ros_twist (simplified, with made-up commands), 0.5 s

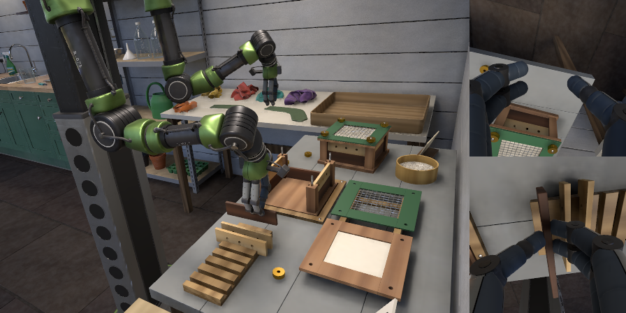R 500 -216 96, -1 -8 -100, -23 -97 8, 1, tips 0 -9 144, 12 9 146, -12 9 146. L 405 398 204, 0 0 -100, 8 100 0, 41, tips 0 30 145, 12 -29 146, -12 -29 146. Base. Camera 715 -913 565, -32 86 -40, 95 31 -10

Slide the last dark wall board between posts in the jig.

right_twist: {linear: {x: 0.057, y: 0.141, z: 0.140}, angular: {x: -0.03, y: 0.01, z: 0.00}}
right_gripper: {position: 0.000}
right_thumb: {thumb_x: 0.000, thumb_y: 0.000, thumb_z: 0.000}
right_index: {index_x: 0.000, index_y: 0.000, index_z: 0.000}
right_middle: {middle_x: 0.000, middle_y: 0.000, middle_z: 0.000}
left_twist: {linear: {x: 0.000, y: 0.000, z: 0.000}, angular: {x: 0.00, y: 0.00, z: 0.00}}
left_gripper: {position: 0.041}
left_thumb: {thumb_x: 0.000, thumb_y: 0.000, thumb_z: 0.000}
left_index: {index_x: 0.000, index_y: 0.000, index_z: 0.000}
left_middle: {middle_x: 0.000, middle_y: 0.000, middle_z: 0.000}
cmd_vel: {linear: {x: 0.000, y: 0.000}, angular: {z: 0.000}}
